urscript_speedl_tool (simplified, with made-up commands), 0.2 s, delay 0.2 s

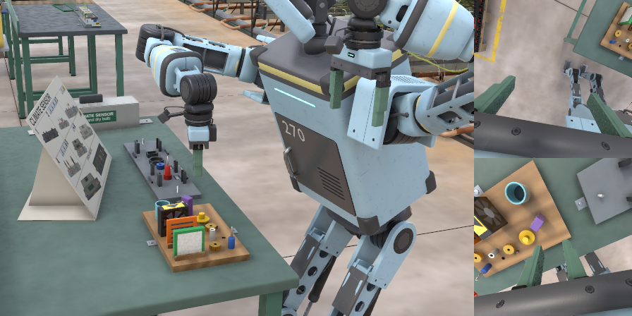R -76 624 1515, 1 100 0, -11 0 99, 29. L 234 352 1164, 0 100 0, -51 0 86, 110. Base. Camera 754, 1 36 93, 100 -4 0

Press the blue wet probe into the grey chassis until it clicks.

right: speedl(in_tool([-0.076, -0.213, 0.022, 0.00, 0.00, 0.00]), a=5)
right: rq_move(187)
left: speedl(in_tool([0.000, 0.000, 0.000, 0.00, 0.00, 0.00]), a=5)
left: rq_move(0)
set_base([0.000, 0.000, 0.00])
